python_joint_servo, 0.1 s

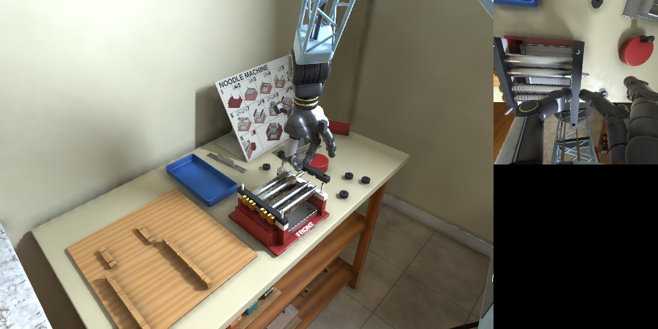R joints -23 43 -41 119 45 36 52, 612 -106 154, -1 -3 -100, -19 -98 3, 10, tips 0 -18 175, 30 94 177, 0 15 177, -30 95 177. Torso joints 647. Base. Camera 274 586 697, 50 -64 -59, -80 -60 -3
arm.servo_j([-0.404, 0.743, -0.718, 2.074, 0.789, 0.624, 0.906])
arm.gripper.move(0.010)
arm.move_thumb(0.000, -0.018, 0.175)
arm.move_index(0.030, 0.094, 0.177)
arm.move_middle(0.000, 0.015, 0.177)
arm.move_ring(-0.030, 0.095, 0.177)
torso.move(0.647)
base.move(0.000, 0.000, 0.000)

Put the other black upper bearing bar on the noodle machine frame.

arm.servo_j([-0.401, 0.747, -0.713, 2.073, 0.793, 0.620, 0.903])
arm.gripper.move(0.000)
arm.move_thumb(0.000, -0.007, 0.171)
arm.move_middle(0.000, -0.003, 0.169)
